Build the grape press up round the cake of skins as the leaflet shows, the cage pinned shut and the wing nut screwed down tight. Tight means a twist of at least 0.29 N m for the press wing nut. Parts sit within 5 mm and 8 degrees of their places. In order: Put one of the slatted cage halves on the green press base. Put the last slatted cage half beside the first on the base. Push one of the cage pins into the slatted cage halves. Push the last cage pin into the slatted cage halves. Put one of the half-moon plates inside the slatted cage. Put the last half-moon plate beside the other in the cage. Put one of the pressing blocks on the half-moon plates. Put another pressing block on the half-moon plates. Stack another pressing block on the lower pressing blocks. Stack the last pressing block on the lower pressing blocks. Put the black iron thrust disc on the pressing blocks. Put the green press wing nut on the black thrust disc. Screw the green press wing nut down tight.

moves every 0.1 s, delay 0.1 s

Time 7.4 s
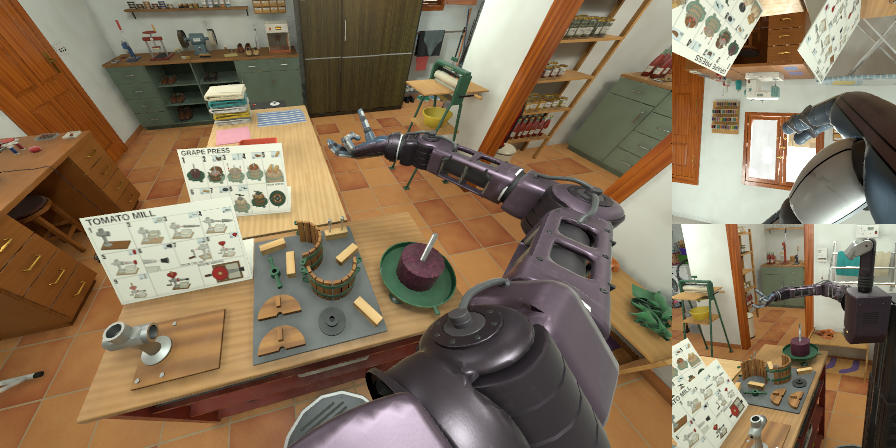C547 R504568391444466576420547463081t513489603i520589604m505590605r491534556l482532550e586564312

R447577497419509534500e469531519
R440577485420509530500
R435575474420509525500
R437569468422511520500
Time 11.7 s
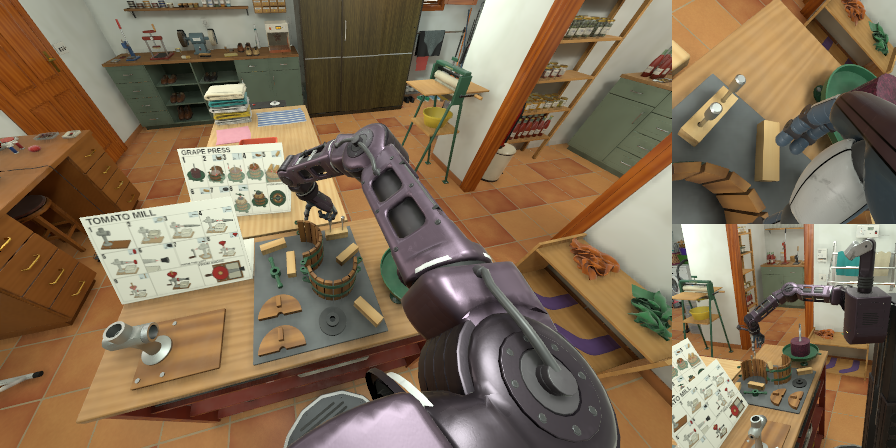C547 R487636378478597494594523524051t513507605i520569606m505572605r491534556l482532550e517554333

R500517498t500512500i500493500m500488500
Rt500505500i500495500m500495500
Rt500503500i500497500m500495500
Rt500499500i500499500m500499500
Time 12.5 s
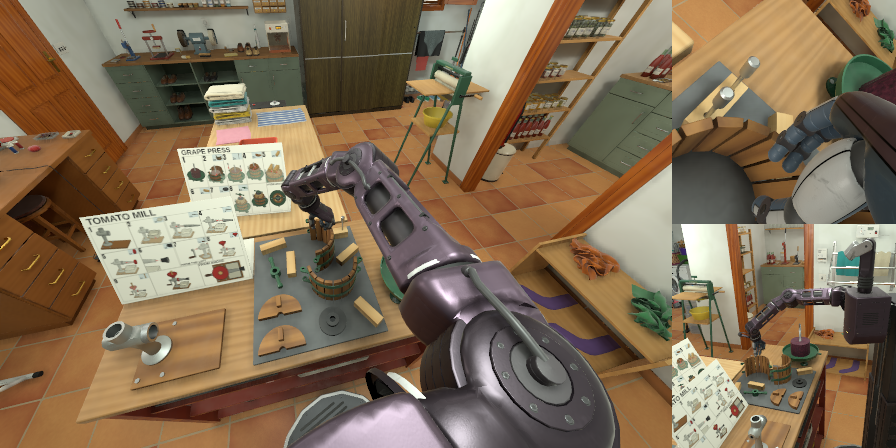C547 R490639378478597494595523523021t513523603i520556604m505557604r491534555l482533549e519555334

R526501505i500503501r500500501
R517506502l500500501
R507505500
Rt500499500
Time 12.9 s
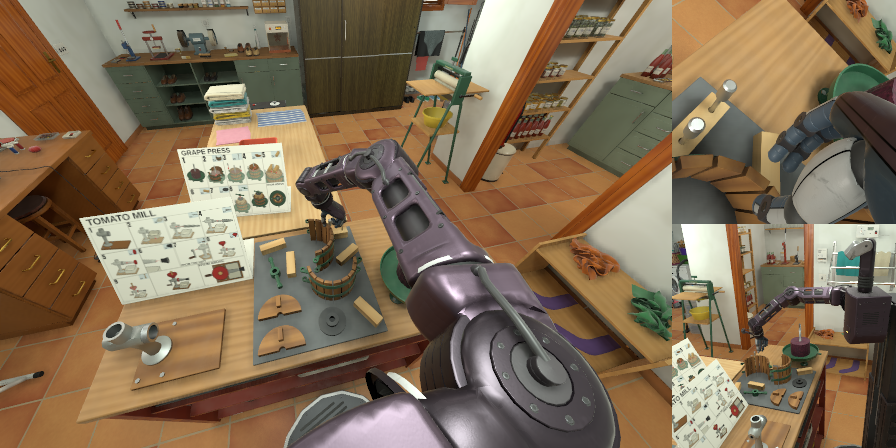C547 R497640380478597494595523523027t513519605i520559605m505560605r491534556l482533550e524556334

hold
R500499498
R501500498
R500509498
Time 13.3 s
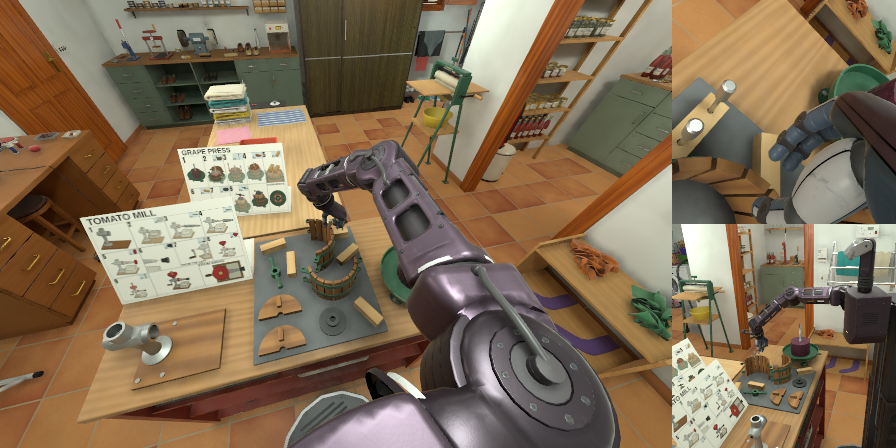C547 R498640380478597494595523523028t513519604i520559605m505560605r491534556l482533550e524556334

R500519498501499499500
R499524498
R500522499
R500513499
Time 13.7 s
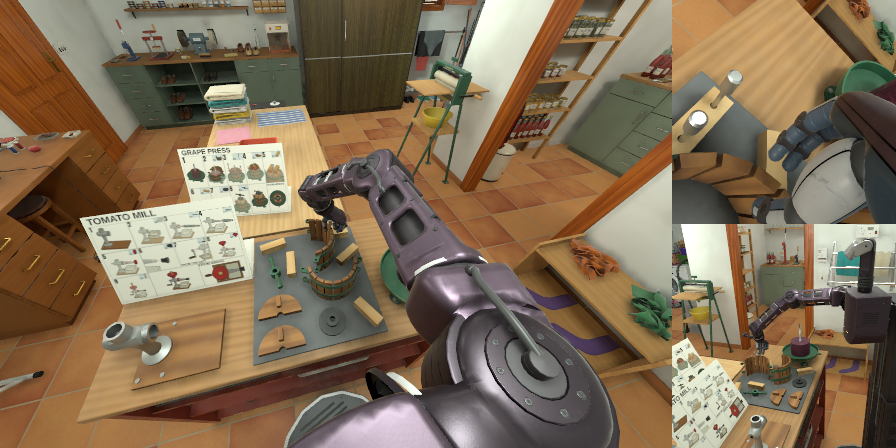C547 R498648380479598495595522524028t513519604i520559605m505560605r491534556l482533550e521563333

R500505498
hold
Rt500505500i500495500m500495500
hold
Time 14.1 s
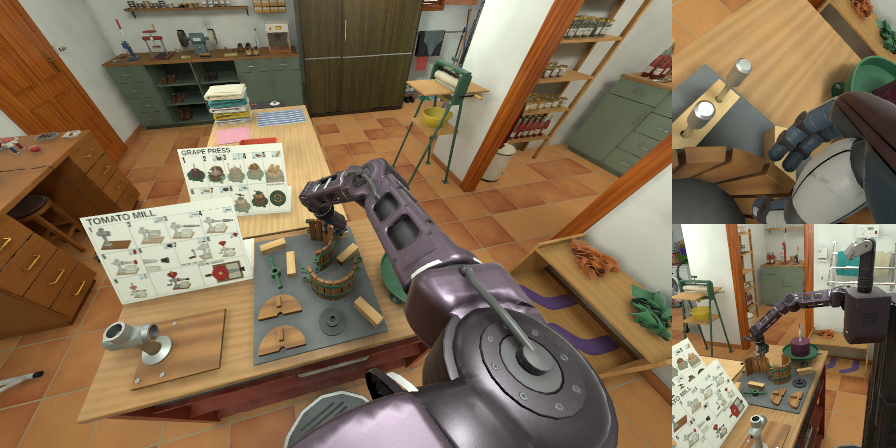C547 R498650380479598495595522524028t513519604i520559605m505560605r491534556l482533550e521564333

Rt500505500i500495500m500495500
Rt500504500i500494500m500495500
R500499499t500504500i500495500m500495500
Rt500504500i500494500m500495500
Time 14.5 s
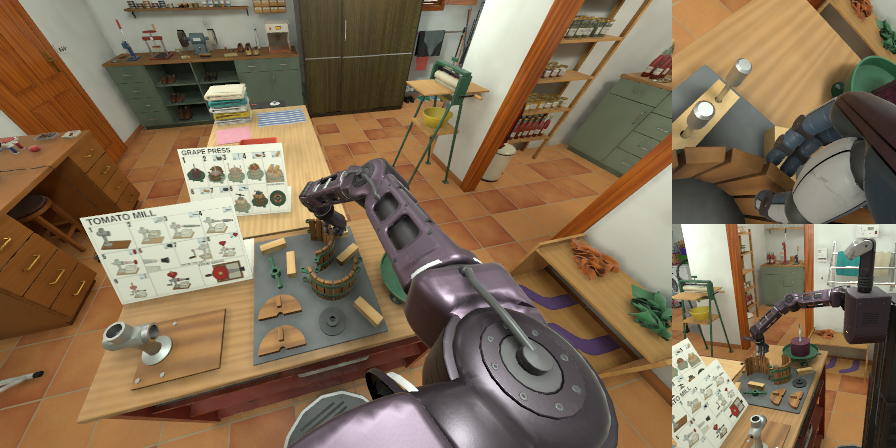C547 R498650380479598495595522524015t513525604i520552606m505553605r491534556l482533550e521564333

Rt500504500i500494500m500495500
Rt500504500m500495500
Rt500504500i500500499m500495500
Rt500504499i499496499m500498499
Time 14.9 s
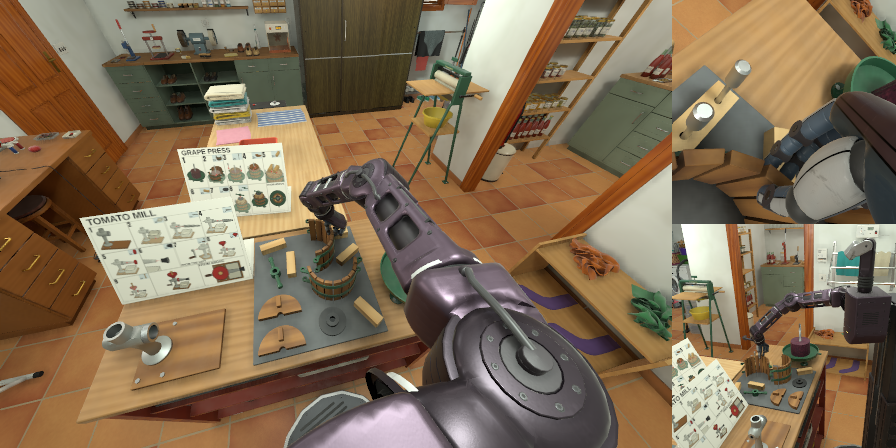C547 R498650380479598495595522524008t513528605i520548606m505548606r491534556l482533550e521564333

Rt501512496i499493497m500496497r500500498l501500499
Rt502518492i498489496m499492495l501500498
Rt502519492i498489495m499491495r500500497
Ri497488496m499491496l501500498
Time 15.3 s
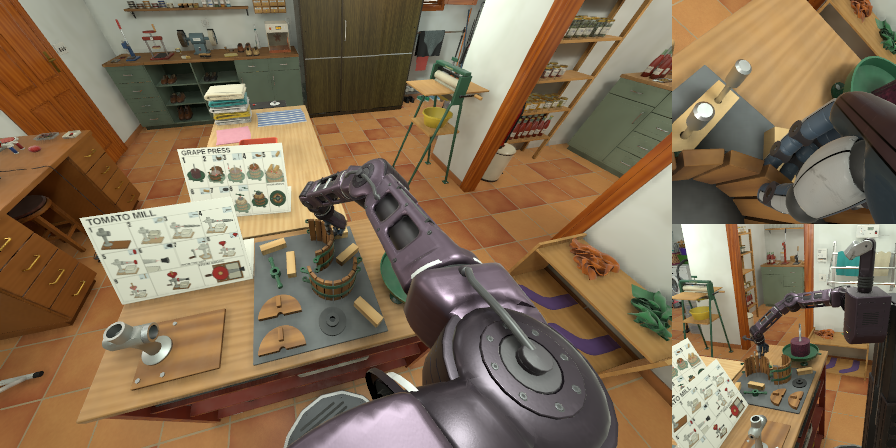C547 R498650380479598495595522524005t513530604i520547605m505548605r492534553l482533548e521564333

Rr500500498l500500498
Rr500500498
Rr500500498l500500498
hold
R499493498t502519492r500500498l500501498
R499482498
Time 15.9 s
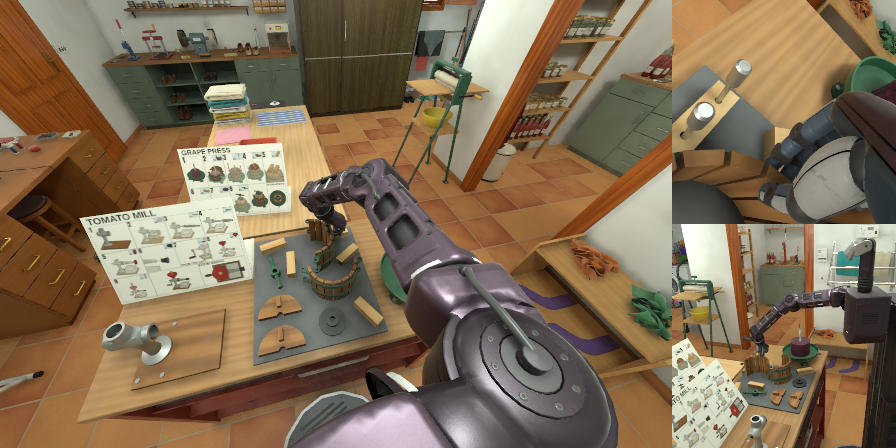C547 R498650380479598495595522524005t513530604i519547606m505547605r492534551l482533545e521564333

R500471499
R501466499500498501500r500501498l500501498
R503465500500492501500
R504465502499483501500
